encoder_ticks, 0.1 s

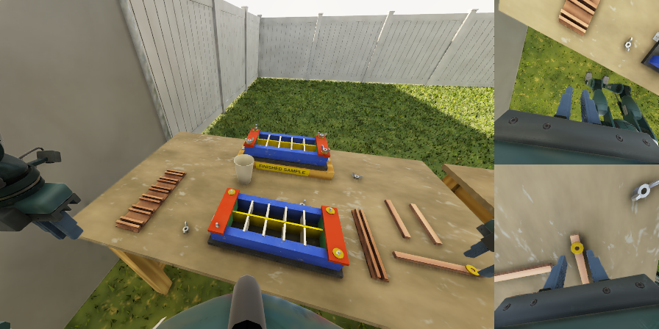R joints 99 97 -118 83 -88 71 -91, 302 -626 50, 1 1 -100, -97 24 -1, 38. L joints 124 93 -111 131 -83 101 39, 297 369 215, 0 0 -100, -1 -100 0, 17. Torso joints 455. Base. Head 0 38. Camera 116 0 533, 79 0 -62, 0 -100 0
3174,3155,707,2993,1046,2853,1015,38,3455,3101,788,3537,1109,3197,2490,17,455,0,0,2048,2048,2480

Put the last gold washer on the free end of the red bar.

3163,3146,696,2967,1059,2831,995,38,3455,3101,788,3537,1109,3197,2489,17,455,0,0,2048,2048,2480
